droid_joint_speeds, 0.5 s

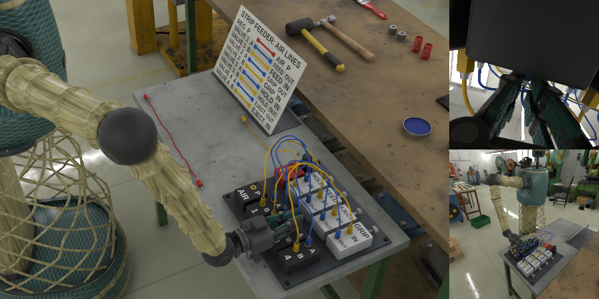R joints 115 51 0 98 -67 68 -1, 786 -526 836, 95 30 -2, -30 95 0, 13. Torso joints 636. Base. Camera 432 -1489 2052, 12 72 -69, 99 -16 0

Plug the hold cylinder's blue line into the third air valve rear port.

[-0.04, 0.00, 0.02, -0.02, 0.00, 0.02, 0.00, 1.00, -0.001, 0.000, 0.000, 0.000]
